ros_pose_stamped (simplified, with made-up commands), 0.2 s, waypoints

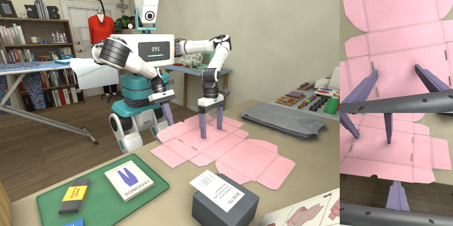R 352 -71 805, 48 0 -88, 1 -100 0, 0. L 514 38 796, 14 0 -99, 0 -100 0, 110. Base. Camera 944 -595 1213, -69 60 -40, 66 75 0
right_pose: {position: {x: 0.3522, y: -0.0710, z: 0.8045}, orientation: {x: 0.968, y: 0.004, z: 0.250, w: 0.001}}
right_gripper: {position: 0.0000}
left_pose: {position: {x: 0.5144, y: 0.0380, z: 0.7962}, orientation: {x: -0.997, y: 0.000, z: -0.071, w: 0.000}}
left_gripper: {position: 0.1103}
base: {forward: 0.0000, left: 0.0000, turn_left: 0.000}

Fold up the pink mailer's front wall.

right_pose: {position: {x: 0.3663, y: -0.0701, z: 0.8245}, orientation: {x: 0.968, y: 0.000, z: 0.252, w: 0.003}}
left_pose: {position: {x: 0.5138, y: 0.0385, z: 0.7822}, orientation: {x: -0.998, y: 0.005, z: -0.070, w: -0.001}}
left_gripper: {position: 0.1102}
